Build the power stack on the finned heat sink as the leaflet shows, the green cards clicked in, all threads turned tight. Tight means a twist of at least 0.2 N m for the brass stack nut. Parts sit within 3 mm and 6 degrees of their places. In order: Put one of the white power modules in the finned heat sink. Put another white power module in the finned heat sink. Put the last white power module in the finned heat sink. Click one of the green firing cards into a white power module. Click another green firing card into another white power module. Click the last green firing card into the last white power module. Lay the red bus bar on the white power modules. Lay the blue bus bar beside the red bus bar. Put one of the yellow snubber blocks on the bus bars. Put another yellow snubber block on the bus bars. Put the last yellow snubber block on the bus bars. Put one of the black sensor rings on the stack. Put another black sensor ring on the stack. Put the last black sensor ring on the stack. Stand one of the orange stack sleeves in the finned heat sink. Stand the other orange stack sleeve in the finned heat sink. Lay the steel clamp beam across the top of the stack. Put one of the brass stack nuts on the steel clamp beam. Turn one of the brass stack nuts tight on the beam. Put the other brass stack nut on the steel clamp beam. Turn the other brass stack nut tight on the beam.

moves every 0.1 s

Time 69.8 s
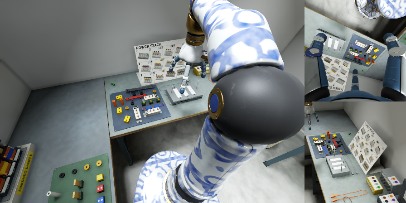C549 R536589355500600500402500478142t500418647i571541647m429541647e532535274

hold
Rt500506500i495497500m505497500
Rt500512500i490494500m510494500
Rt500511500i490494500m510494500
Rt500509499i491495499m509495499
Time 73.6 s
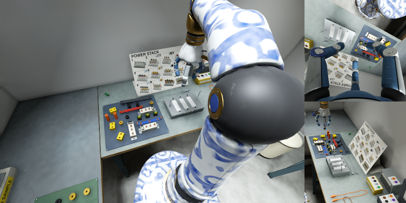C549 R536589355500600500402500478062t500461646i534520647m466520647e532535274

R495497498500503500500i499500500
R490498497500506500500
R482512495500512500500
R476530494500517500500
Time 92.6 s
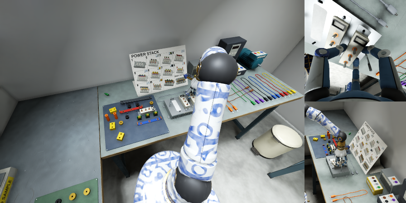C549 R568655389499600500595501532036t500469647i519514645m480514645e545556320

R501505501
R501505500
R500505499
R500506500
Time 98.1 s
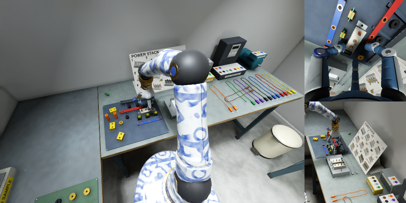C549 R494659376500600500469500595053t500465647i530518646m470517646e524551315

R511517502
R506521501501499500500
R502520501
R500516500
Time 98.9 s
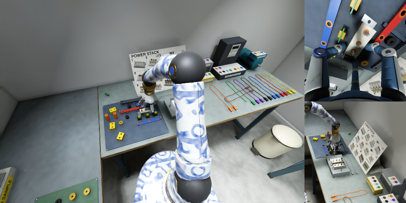C549 R497670376500600500468500595053t500465647i530518646m470517646e524555320

hold
Rt500506500i496497500m505497500
Rt500512500i491494500m509495500
Rt500512500i490494500m510494500
Rt500502499i499499500m501499500
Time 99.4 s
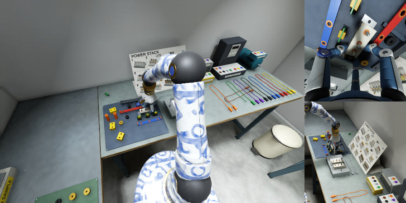C549 R497670376500600501468500595044t500471648i525516648m475517648e524554320

Rt500505497i495495497m505494497
Rt500510495i490491494m510491494
Rt500514494i487490493m514489493
Rt500514495i489491495m511491495
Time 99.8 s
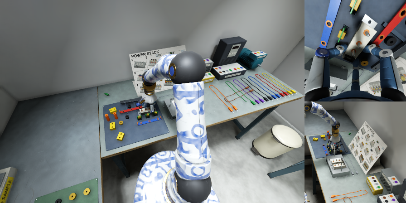C549 R497670376500600500468500595038t500470647i521515645m479515645e524555320

R500496500i492491496m508491496
R500488500500499500500t500513495i495491497
R500478500500496501500i491492496m509492496
R500468499500491501500
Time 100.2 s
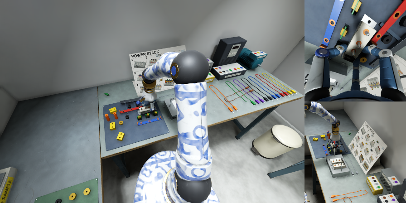C549 R497664376499600501464499593037t500470647i520515645m480515645e525553318

R503459500500484500500
R508454501500478500500i494492496m507491496
R519455503499473500500
R531461504499470500500
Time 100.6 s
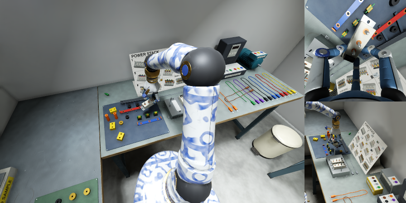C549 R502646377499600500436499576035t500470646i518515644m481515644e529547310

R539468506499468500500
R542473506500468500500
R543476507500468499500i495492497m505491496
R543478507500467499500
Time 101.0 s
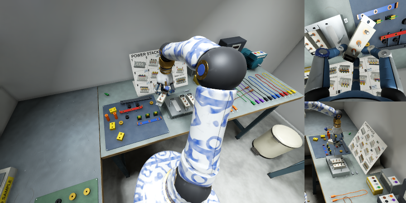C549 R517636380499600500411499545035t500470647i518514644m481515644e537545306

R545482507500467499500
R547488507499467500500
R539504506499469499500i496491497m505490497
R523528504500471499500
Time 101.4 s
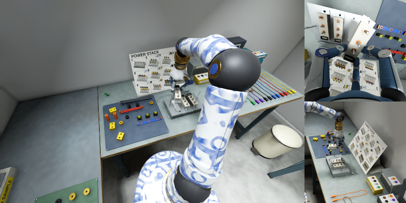C549 R536634383500600499400500495035t500469647i518514644m481514644e544546306

R508542502500475499500
R502543500500480500500e513512515
R500535500500486500500m504490497
R500526499500492500500
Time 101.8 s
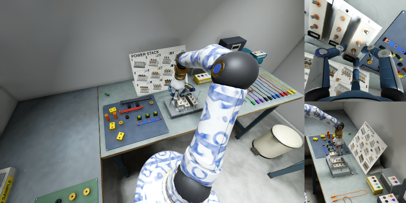C549 R537650383500600499405499469035t500469647i519514644m481514644e549550311

R499515500
hold
hold
R500499499
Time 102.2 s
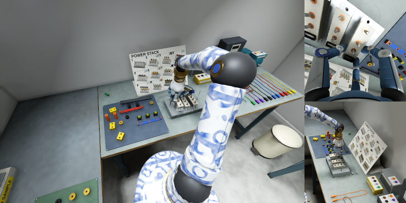C549 R537653383500600499405500468035t500469647i518514644m481514644e550551313

hold
Ri497491497m503489497
hold
hold
R499504503497500496500
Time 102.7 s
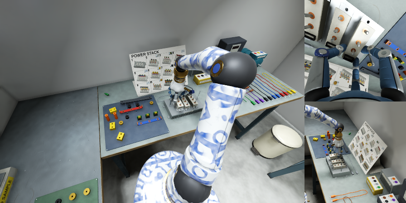C549 R537653383500600498405500469036t500469647i518513644m481513644e550551313

R497508505495500493500
R496507505496501494500
hold
R501498499
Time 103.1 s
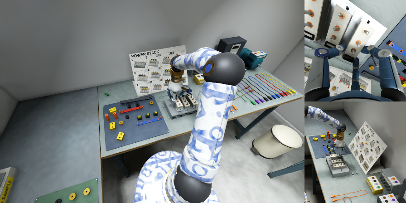C549 R537656384507600494405505469036t500469647i518513644m481513644e547554318

hold
R500499500
Rt500515495i498491498m503490498
hold
hold
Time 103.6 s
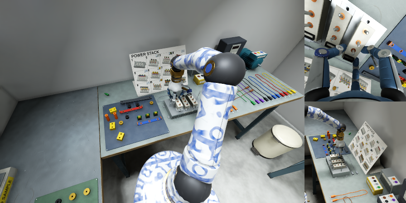C549 R537656384507600494405505469036t500469647i519513644m480513644e547554318

R499499500500499501500
R499500500
R499502499499499501500
R500504499
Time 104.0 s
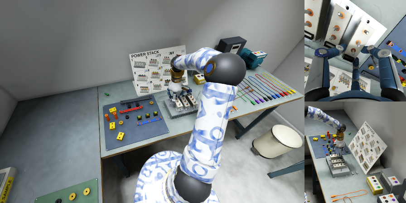C549 R536656384506600494405504468036t500469647i519513644m481513645e548554318

R500506500
R500506500
R500507500
R500506500
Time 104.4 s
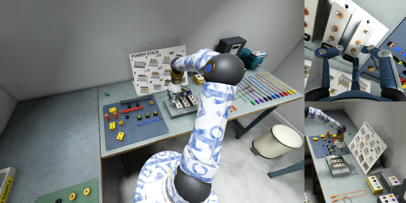C549 R536659384506600493405503468036t500469647i519513644m481513645e548556319

R500504500i499491498m502490498
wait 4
R500501500t500508498i499496499m501496499
Rt500501500i499500500m501500500
Rt500499500i501500500m499500500
Rt500499500i502501500m498500500
Rt500498499i503501500m497501500
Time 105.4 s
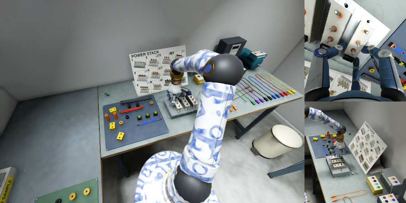C549 R536660384506600494405503468038t500466647i519514644m480514644e548556320

Rt500498499i504501500m496501500
Rt500497499i504501500m496501500
Rt500498500
Rt500501500
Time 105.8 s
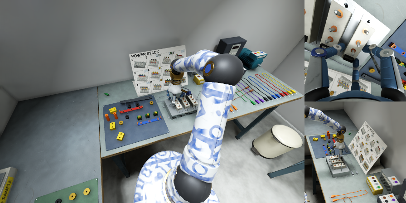C549 R536660384506600493405503468046t500464646i524516644m476516644e548556320

Ri503501501m497501501
R500496500i505502501m496502501
R500490499i505502502m495502502
R500482499i504501501
R500475500m497500501
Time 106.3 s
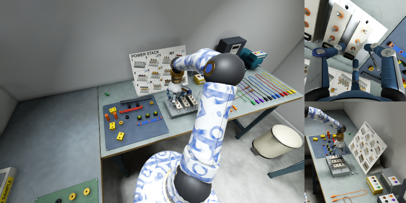C549 R536657384506600494405503468051t500465646i528517646m472517646e548555318

R500475500
R500480500m499500500
R500488499500500500500
R500494500
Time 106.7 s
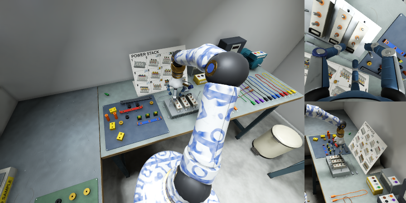C549 R536648384506600494405503468053t500465646i529517646m470517647e547552315

hold
Ri501500500
hold
R500494500500503500500t500505500i496498500m505497500
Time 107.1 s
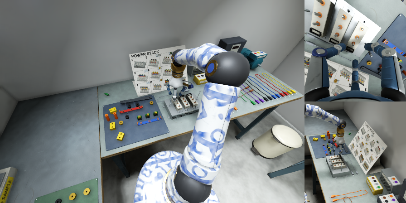C549 R536648384506600494405503468053t500465646i530517646m470517647e547552315

R500485500500507500500t500510500i491495500m510495500
R497475498501515501500t500501500i499500500m502499500
R492469495501523501500t500504499i494496499m507496498
R485476491501529501500t500503500i498499500m503498500
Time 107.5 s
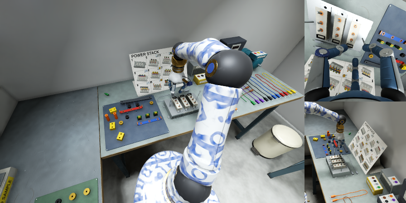C549 R534637383503600494400503493039t500471646i524514646m477513646e545549311

R477492486501532501500t500504500
R472506484501533501500t500503501i497498501
R472513483501533500500t500501500i497498500m503498499
R473516484501533500500t500506498i491495497m509495496
